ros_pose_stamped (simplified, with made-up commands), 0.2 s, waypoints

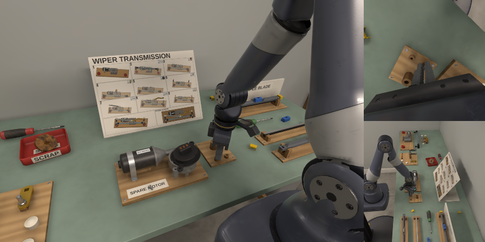R 373 24 895, 0 0 -100, -76 65 0, 7. Base. Camera -22 348 1359, 75 -35 -56, -40 -92 4
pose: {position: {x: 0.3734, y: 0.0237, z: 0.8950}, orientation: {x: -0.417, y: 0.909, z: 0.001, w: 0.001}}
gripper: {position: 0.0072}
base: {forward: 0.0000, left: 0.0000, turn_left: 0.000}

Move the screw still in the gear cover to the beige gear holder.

pose: {position: {x: 0.3733, y: 0.0231, z: 0.8947}, orientation: {x: -0.419, y: 0.908, z: 0.000, w: -0.002}}
gripper: {position: 0.0172}
base: {forward: 0.0003, left: 0.0005, turn_left: 0.000}
